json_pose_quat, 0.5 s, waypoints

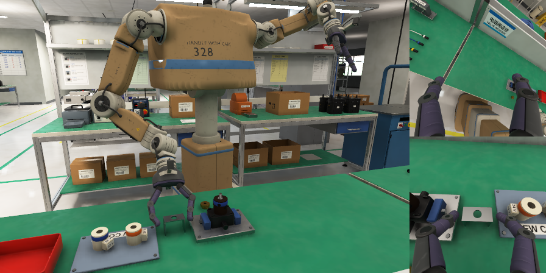R 387 -309 37, 75 -17 -64, -22 -97 0, 71, tips 0 -44 146, 0 43 147. L 370 371 455, 60 -21 -77, 16 -91 37, 126, tips 0 75 146, 0 -74 147. Base. Camera 955 -515 419, -85 46 -25, 47 88 0
{"right": {"position": [0.387, -0.309, 0.037], "rotation": [0.047, 0.901, -0.103, 0.419], "gripper": 0.071, "thumb": [0.000, -0.044, 0.146], "index": [0.000, 0.043, 0.147]}, "left": {"position": [0.370, 0.371, 0.455], "rotation": [0.155, 0.931, 0.137, 0.301], "gripper": 0.126, "thumb": [0.000, 0.075, 0.146], "index": [0.000, -0.074, 0.147]}, "base": [0.000, 0.000, 0.000]}

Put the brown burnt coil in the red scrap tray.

{"right": {"position": [0.362, -0.300, 0.073], "thumb": [0.000, -0.042, 0.146], "index": [0.000, 0.042, 0.147]}, "left": {"position": [0.369, 0.371, 0.455]}}
